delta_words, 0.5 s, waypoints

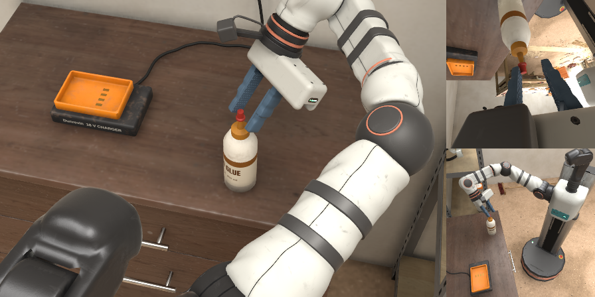R 15 712 639, -48 83 -29, 52 0 -85, 35. Camera 902, -1 79 62, 100 1 0

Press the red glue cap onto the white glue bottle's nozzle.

R right 16 up 54 away 14
